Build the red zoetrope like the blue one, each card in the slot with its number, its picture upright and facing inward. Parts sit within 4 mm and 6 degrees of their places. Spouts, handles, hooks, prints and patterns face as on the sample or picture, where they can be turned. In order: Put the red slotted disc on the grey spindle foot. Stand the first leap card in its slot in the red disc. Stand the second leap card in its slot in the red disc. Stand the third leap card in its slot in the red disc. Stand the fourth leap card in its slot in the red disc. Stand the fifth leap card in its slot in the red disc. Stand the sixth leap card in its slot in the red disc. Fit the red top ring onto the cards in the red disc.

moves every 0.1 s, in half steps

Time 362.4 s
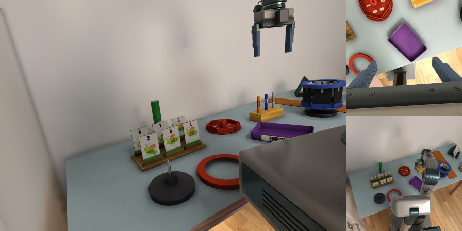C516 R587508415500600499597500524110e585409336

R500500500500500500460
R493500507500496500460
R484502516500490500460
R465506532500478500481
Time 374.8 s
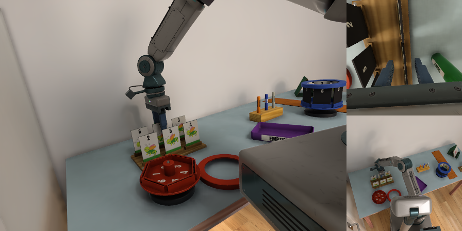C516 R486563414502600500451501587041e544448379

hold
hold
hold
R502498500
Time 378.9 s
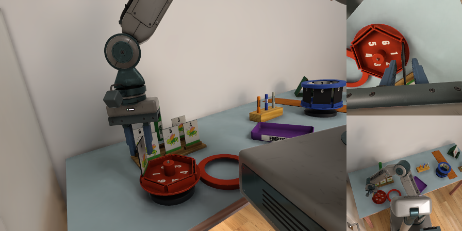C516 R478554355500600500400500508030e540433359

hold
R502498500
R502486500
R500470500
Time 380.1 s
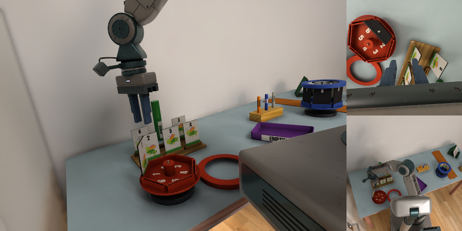C516 R478541375501600500423501563030e546428359

R501554570500564500500
R502566554500548500500
R501572528500526500500
R501570510
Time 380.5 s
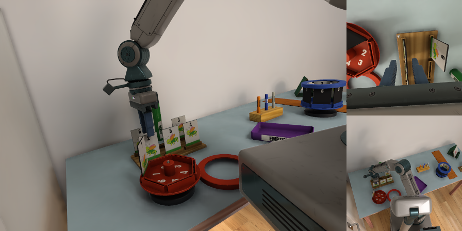C516 R478556386501600499451502587030e541437365

R500556500
R500540500
R500520500
hold
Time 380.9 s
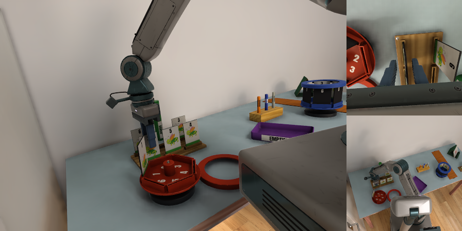C516 R478563386501600499451501587030e537441367

hold
R500498500500500502470
hold
hold
hold
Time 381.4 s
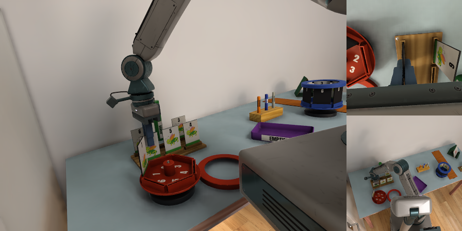C516 R478563386500600499451501587002e537441367

R500498500
R500486500
R502468498
R505442489500502500500
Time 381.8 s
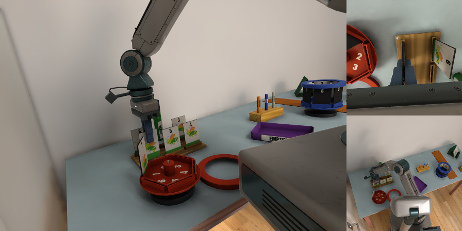C516 R478560386500600499450501587003e539439366

R510424479
R521424455500506498500
R531438434500508498500
R532466426500508500500
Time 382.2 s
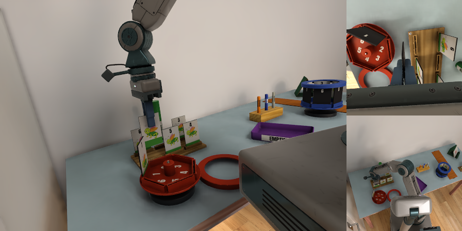C516 R482545378501600500454500589003e546428357

R529494433500508500500
R520516458
R508526481
R503520494
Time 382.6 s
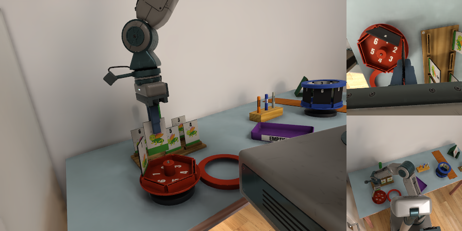C516 R487547368501600500457501590003e547424352

hold
hold
hold
R500506502
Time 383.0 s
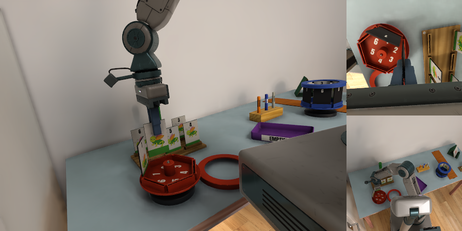C516 R487547368501600500457500590003e546425352

R500514502
R500518500
R500518500
R500516500
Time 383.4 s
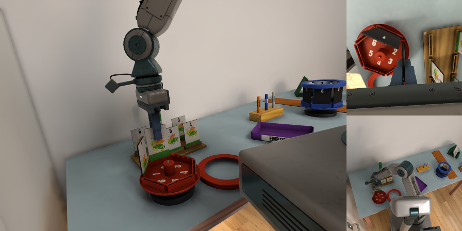C516 R487551368501600500457501590003e545426354

R500516500
R500516500
R500514500
R502508500
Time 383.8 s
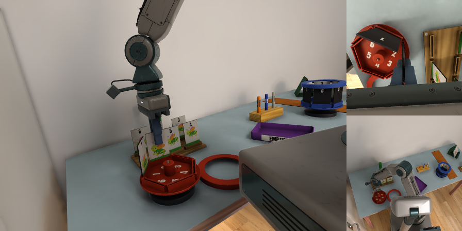C516 R487554368501600500457500590003e543428355

hold
hold
hold
hold
hold
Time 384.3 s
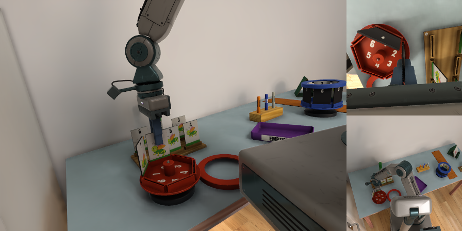C516 R487554368501600500457500590003e543428355

R500500500500500500527
hold
hold
hold
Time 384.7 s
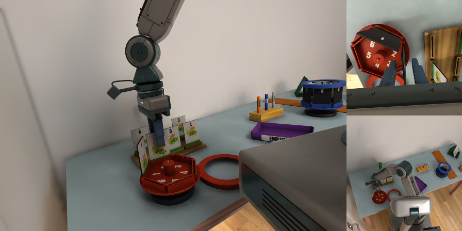C516 R487554368501600500457500590030e543428355

R500492500
R500478500
R500458502
R502436504
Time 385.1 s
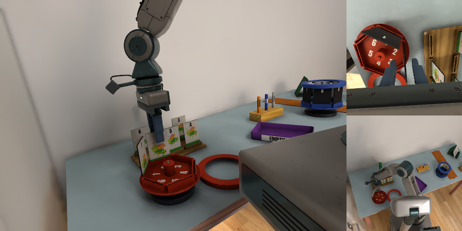C516 R487550368501600500457500590030e545426353

R508426519
R515432545
R521454570500498500500
R525478588500496500500
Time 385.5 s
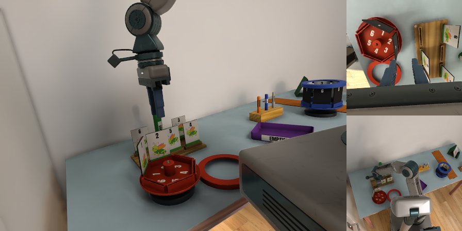C516 R490536377500600500457500590030e554421352

R528498596
R531508599500496500500
R531514599500496500500
R530518597500496500500
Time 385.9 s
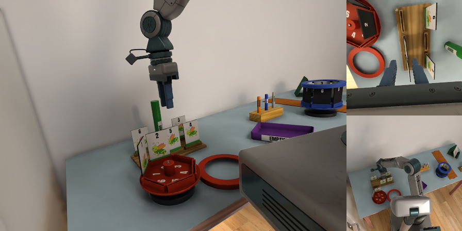C516 R496537397500600500454501589030e557426362

R530528595
R528536594500496500500
R525548582
R521560566502498500500
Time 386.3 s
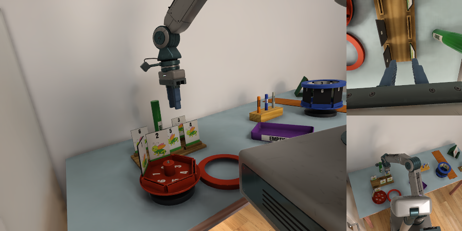C516 R501545417500600499452501588030e558435373

R513568543502498500500
R504570520
R500562504
R500548500
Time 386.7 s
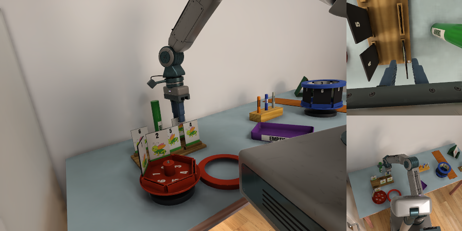C516 R503559423501600499451501587030e556444380

R500528498
R500512500
hold
hold
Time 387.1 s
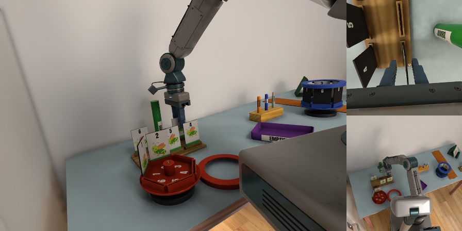C516 R503563423501600500451501587030e555446382

R500498500500500500470
hold
hold
hold
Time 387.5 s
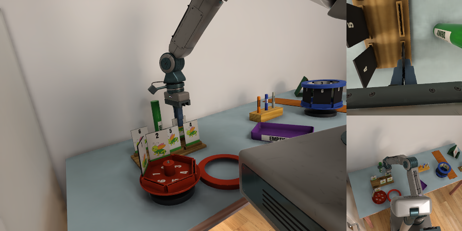C516 R503563423501600500451501587002e555445382

R500498500
R500486500
R500468498
R501442494500504500500
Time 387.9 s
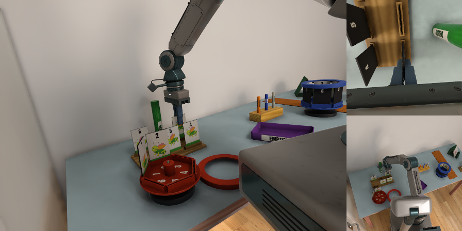C516 R503560423500600500451501587003e555444380

R501422486500508500500
R499412468500518500500
R501414450500528500500
R499426430500538500500
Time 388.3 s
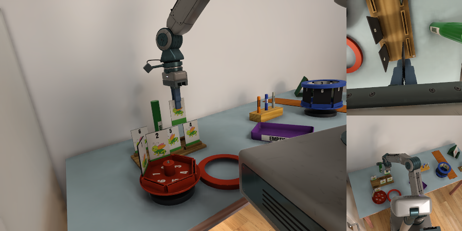C516 R503542416500600500463500593003e559432371

R497440418498546500500
R498460408498552500500
R498476402500556500500
R497492396500558500500
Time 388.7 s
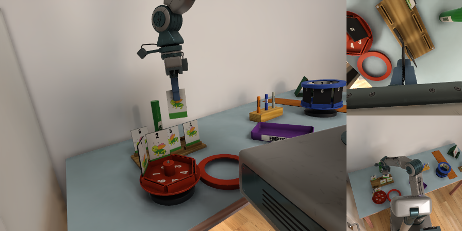C516 R503533397500600500499500600003e559421355

R497504396498560500500
R497518400498558500500
R498532404500556500500
R499546416500548500500
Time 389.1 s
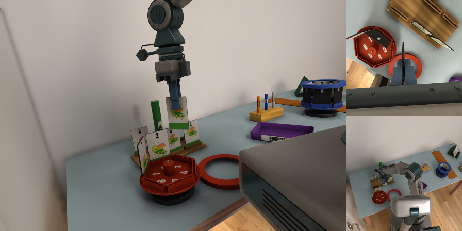C516 R502535378500600500536500593003e557416343

R499554434498538500500
R498550462498522500500
R498538484500510500500
R502520496
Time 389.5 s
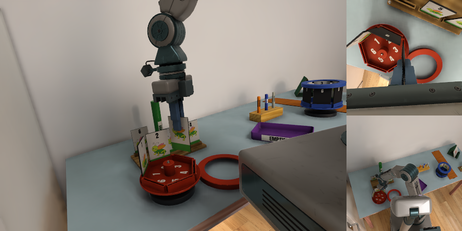C516 R502546366501600500558500582003e551418342

hold
hold
hold
R498506500
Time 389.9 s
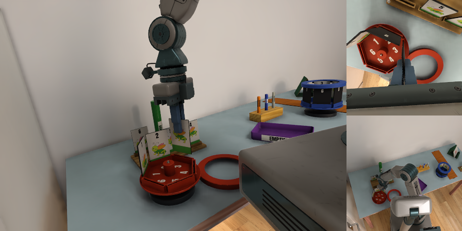C516 R502547366501600500558499582003e551418342

R498514500
R500518500
R500518500
R500516500
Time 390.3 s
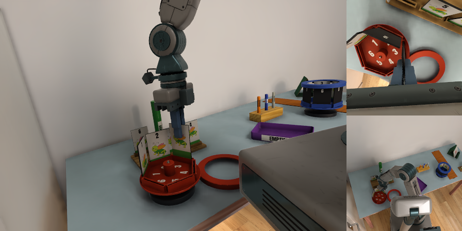C516 R502551366501600500558499582003e549419344

R500516500
R500516500
R500514500
R500508500
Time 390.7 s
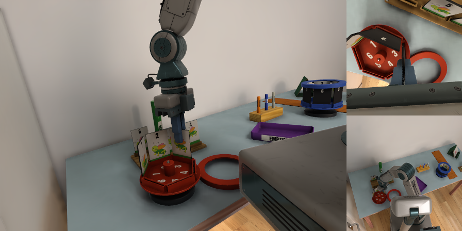C516 R502554366501600500558499582003e547421345

hold
hold
R500500500500498500527
hold
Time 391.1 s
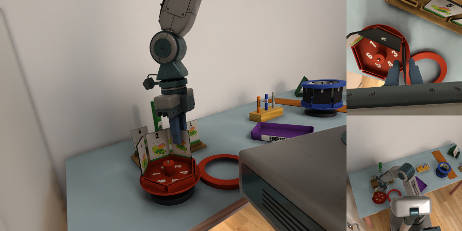C516 R502554366501600500557499582029e546421345

hold
hold
R500498500
R502484500
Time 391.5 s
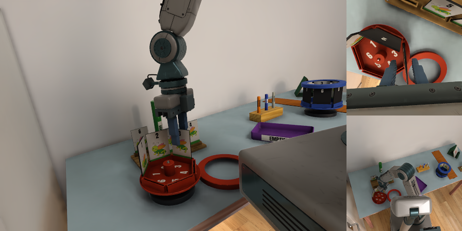C516 R502554366501600500557499582030e546421345

R502466500
R502444504500498500500
R503430514500490500500
R510440539500468500500
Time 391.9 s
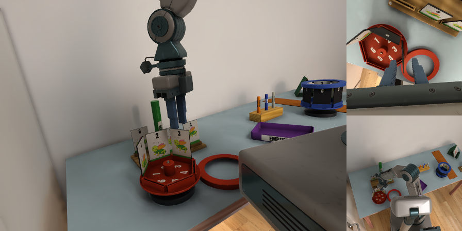C516 R503541368501600500552499586030e553417341

R521462568500446498500
R526488592498428498500
R529506602498416500500
R529522604500414500500
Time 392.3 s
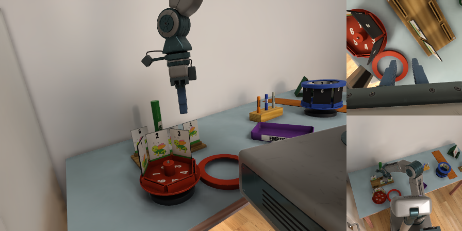C516 R508540387501600499500501600030e560418350

R527532602500418500500
R523548588500428498500
R521564570500442500500
R512574539502464500500
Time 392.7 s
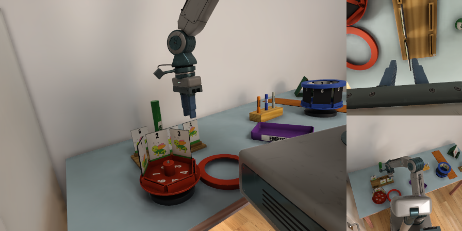C516 R513551405501600499453502588030e562428367

R504574516502486500500
R498560500
R500542498
R500520498
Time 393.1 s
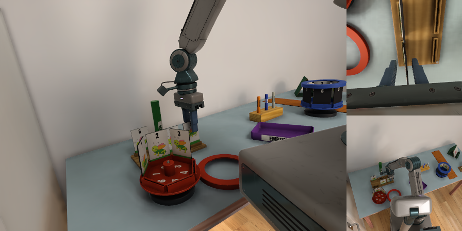C516 R513563405501600499451501587030e559435374

hold
R500500500
hold
R500500500500500500470
hold
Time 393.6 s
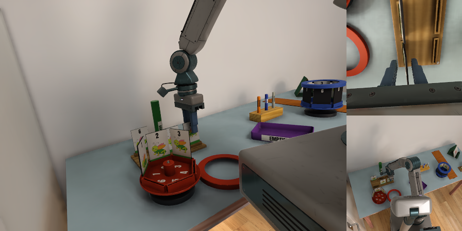C516 R512563405501600500451501587012e558435374

hold
hold
R502498500
R502484500
R502468498500502500500
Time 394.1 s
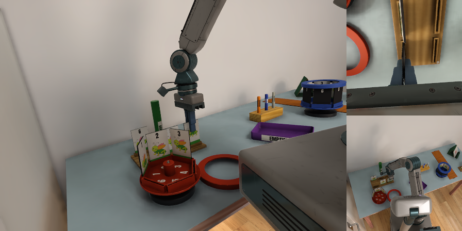C516 R513562405501600500451501587003e559435373

R507450489500512500500
R514436476500526500500
R524436457500546500500
R534446438500566500500
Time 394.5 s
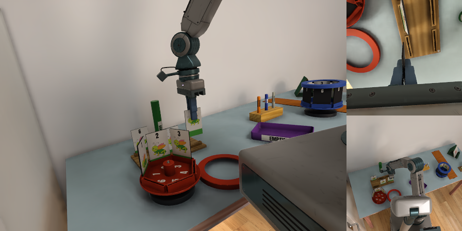C516 R516550400501600500469500595003e563425364

R535458428500578500500
R532466426500582500500
R522474427498584500500
R512480426498586500500
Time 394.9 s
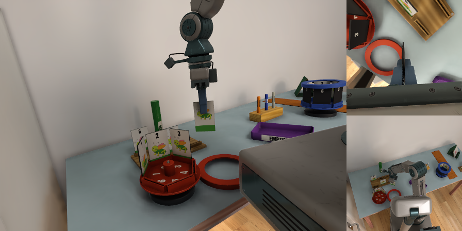C516 R522542385501600500528500596003e565415347

R500484428500586500500
R490486427500586500500
R476488428500586500500
R466492429500586500500
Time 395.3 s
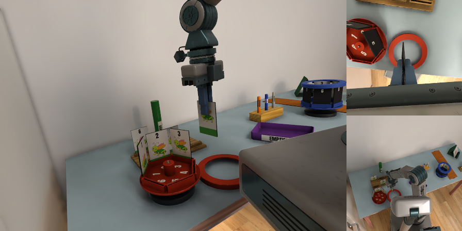C516 R522539371501600500575499566003e564411335

R456496430500586500500
R453502435498584500500
R456518446498570500500
R466536459500554500500
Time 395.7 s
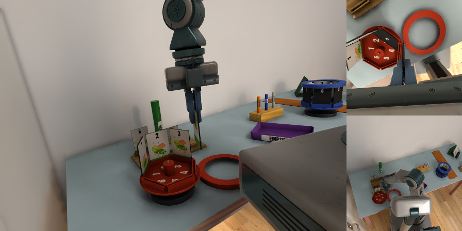C516 R512539357502600499599498511003e559411330

R479542476500532502500
R491536489500512502500
R500520498
hold
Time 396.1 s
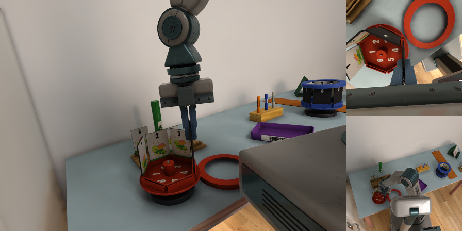C516 R509547352501600499600499491003e552414331

hold
hold
R498506500
R496514500
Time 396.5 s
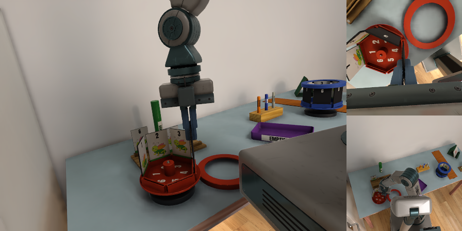C516 R509547352501600499600499492003e552414332

R498518500
R500518500
R500516500
R500516500
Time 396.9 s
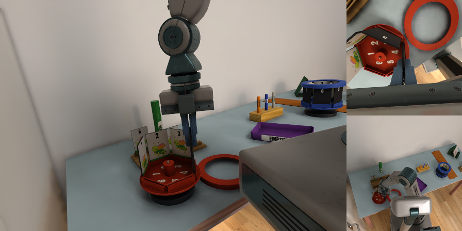C516 R508551352501600499600499492003e549416333

R500516498
R500514498
R500508500
hold
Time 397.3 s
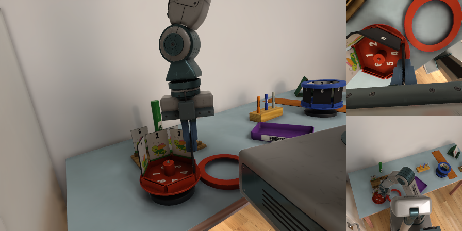C516 R508554352501600499600499492003e546417335

hold
hold
R500500500500502500527
hold
